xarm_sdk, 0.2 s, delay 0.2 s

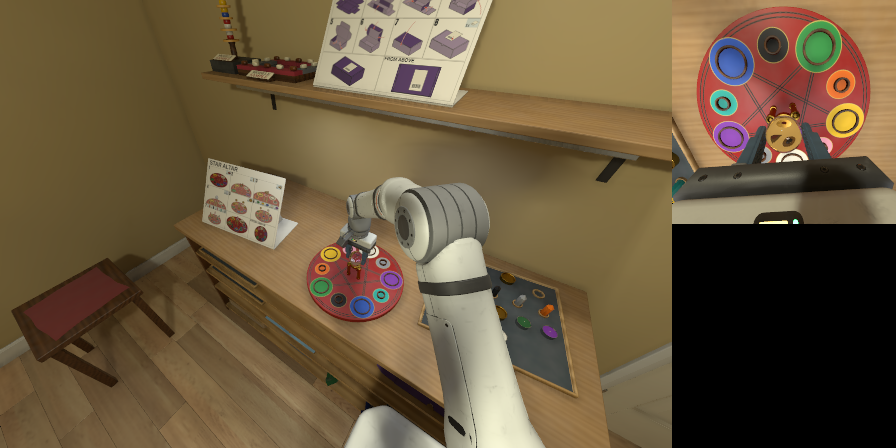R 495 443 110, 0 1 -100, -1 100 1, 49. Base. Camera -6 197 743, 63 42 -65, 55 -83 0
arm.set_servo_cartesian([494.9, 442.6, 110.4, 179.7, 0.3, -179.7])
arm.set_gripper_position(380)
base.move(0.0, 0.0, 0.0)

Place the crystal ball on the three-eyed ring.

arm.set_servo_cartesian([495.1, 442.8, 101.3, 179.7, 0.3, -179.7])
arm.set_gripper_position(335)
base.move(-0.1, 0.0, 0.0)
